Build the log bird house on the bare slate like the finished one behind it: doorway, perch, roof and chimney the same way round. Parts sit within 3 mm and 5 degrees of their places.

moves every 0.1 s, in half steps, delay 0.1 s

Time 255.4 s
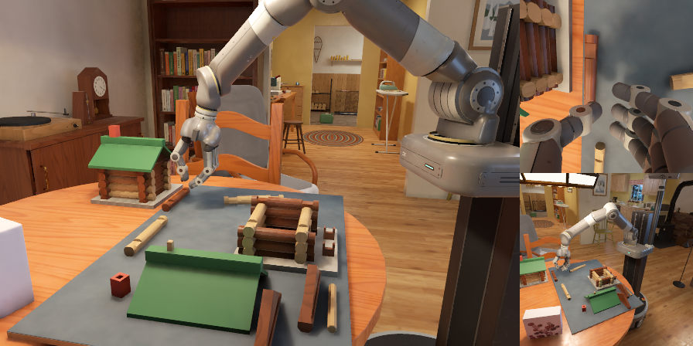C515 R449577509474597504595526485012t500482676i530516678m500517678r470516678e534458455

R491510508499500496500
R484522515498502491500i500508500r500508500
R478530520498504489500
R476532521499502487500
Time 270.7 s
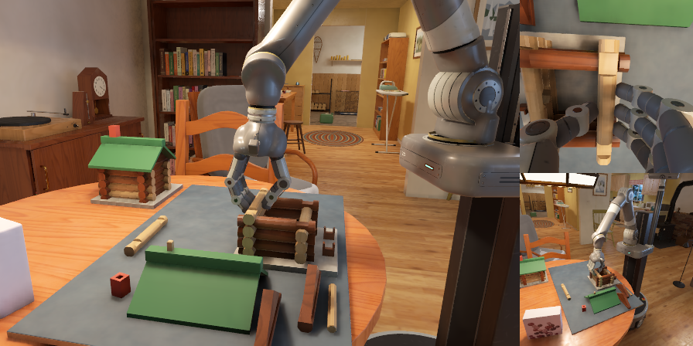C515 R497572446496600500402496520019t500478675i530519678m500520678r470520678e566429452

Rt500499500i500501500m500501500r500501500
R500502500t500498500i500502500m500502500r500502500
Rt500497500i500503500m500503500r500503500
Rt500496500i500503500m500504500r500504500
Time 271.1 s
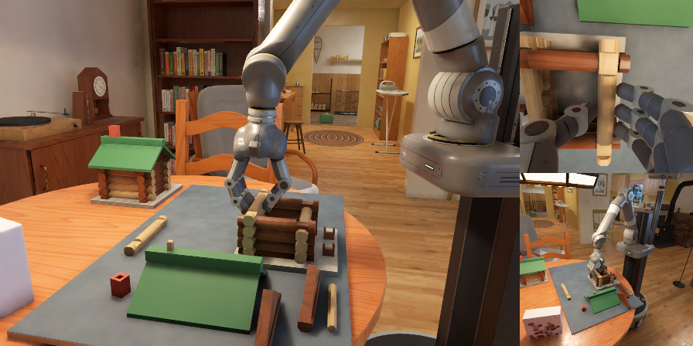C515 R497573446496600500402496520022t500476676i530521678m500521678r470521678e566430452

Ri500503500m500503500r500503500
R500498500t500498500i500503500r500503500
R500488500m500501500
R500474500
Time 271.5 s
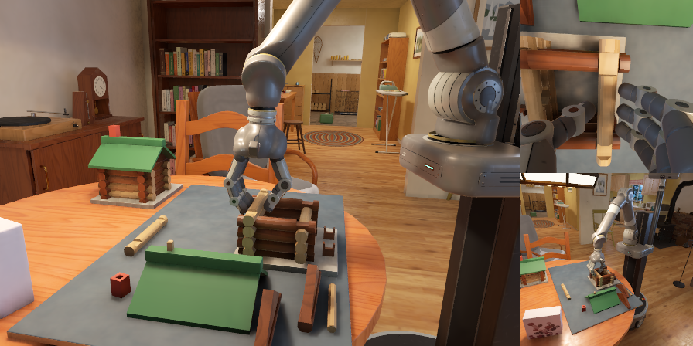C515 R497572446496600500402496520028t500473676i530524678m500524678r470525678e566430452

R499454501
R491440502
R476450503501500499500t500499500m500501500
R459474505
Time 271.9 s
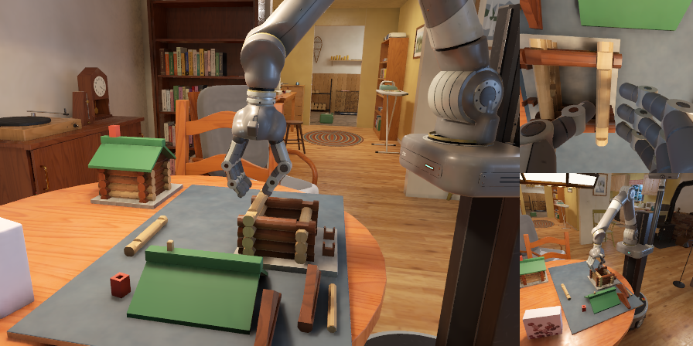C515 R496562446495600500402496520029t500473676i530525678m500525678r470526678e571427453

R436504506
R417526509
R403538511499498499500
R394542513499498499500
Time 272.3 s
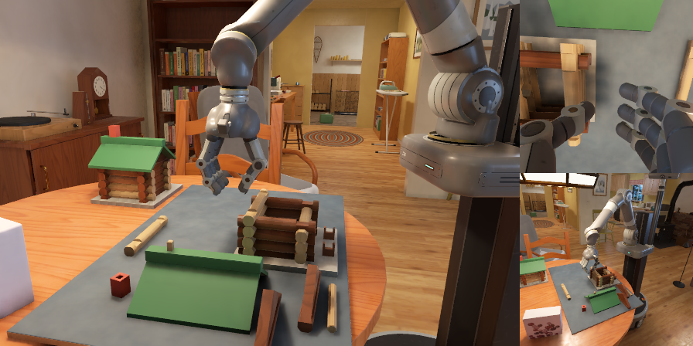C515 R480563448497600501402497520030t500472676i530525678m500526678r470526678e562432453

R394544513499498499500
R393544512500498500500
R392544513500498500500
R393544512500498500500
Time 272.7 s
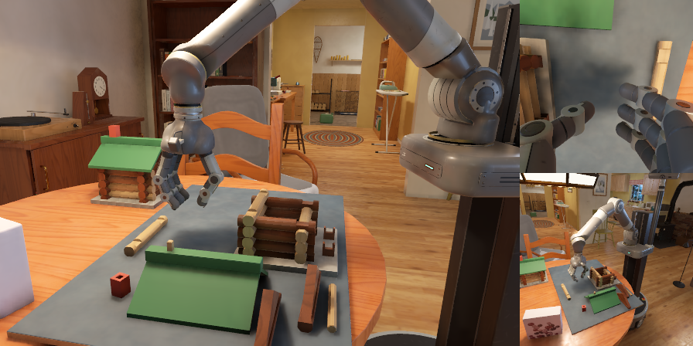C515 R456573450500600500402500518030t500472676i530525678m500526678r470526678e542448453

R403540511
R417534509
R439528506500498503500
R460524503
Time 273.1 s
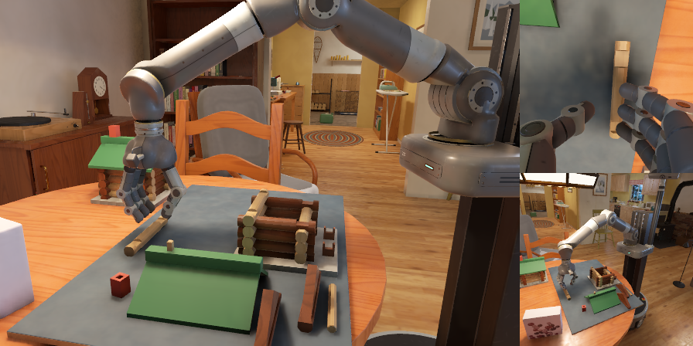C515 R436582453501600500402501517030t500472676i530525678m500526678r470526678e527469454

R480518502
R493512501
hold
R500502500500500500500
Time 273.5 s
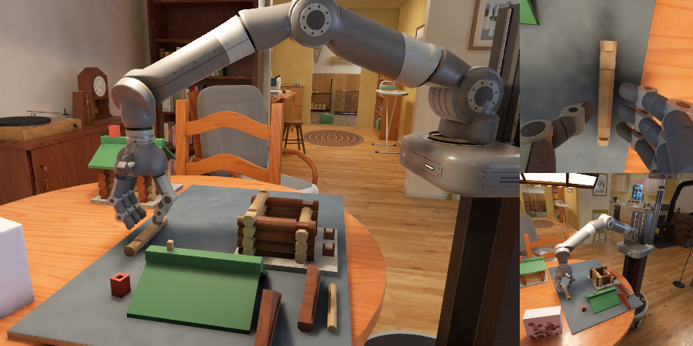C515 R432585453500600500401500517030t500472676i530525678m500526678r470526678e523477455

hold
hold
R501510499
R501522499
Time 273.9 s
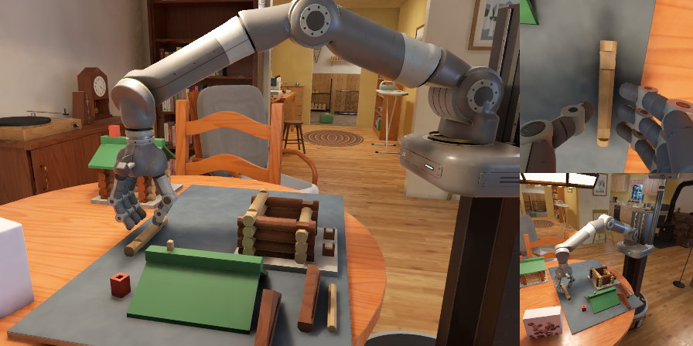C515 R432586453500600500401500517030t500472676i530525678m500526678r470526678e523478455

R501532499
R500532500
R500524500
R500514500t500504500i500496500m500497500r500496500
